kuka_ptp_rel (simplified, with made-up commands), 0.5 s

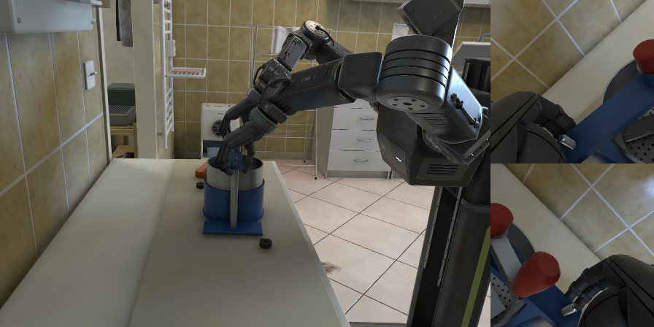R joints 127 25 -121 108 79 -63 84, 537 -64 981, 0 -5 -100, 100 1 0, 26, tips 13 21 104, 18 59 105, 3 60 105, -11 55 102, -23 57 92. L joints 127 42 -124 115 75 -58 79, 534 143 971, 0 -5 -100, -100 -2 0, 27, tips 13 -19 105, 18 -60 105, 4 -58 105, -11 -53 102, -23 -55 92. Torso joints 625. Base. Camera 538 997 1275, -3 -95 -32, -100 1 4

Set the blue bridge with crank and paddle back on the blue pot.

R: PTP_REL {A1 0.18, A2 -0.07, A3 0.26, A4 -0.22, A5 0.43, A6 -0.21, A7 -0.33}
R: GRIP(32.8)
R: SET_thumb({thumb_x -1.2, thumb_y -14.3, thumb_z 2.6})
R: SET_index({index_x 0.1, index_y 9.8, index_z 1.4})
R: SET_middle({middle_x -0.1, middle_y 8.1, middle_z 1.2})
R: SET_ring({ring_x 0.0, ring_y 3.2, ring_z 0.0})
R: SET_little({little_x -0.1, little_y 2.5, little_z 0.0})
L: PTP_REL {A1 0.29, A2 -0.03, A3 0.26, A4 -0.15, A5 0.58, A6 -0.25, A7 -0.39}
L: GRIP(41.9)
L: SET_thumb({thumb_x 0.0, thumb_y 5.0, thumb_z 0.0})
L: SET_index({index_x 0.0, index_y -6.0, index_z 0.0})
L: SET_middle({middle_x 0.0, middle_y -6.0, middle_z 0.0})
L: SET_ring({ring_x -0.1, ring_y -12.0, ring_z 0.2})
L: SET_little({little_x -1.0, little_y -11.0, little_z 0.0})
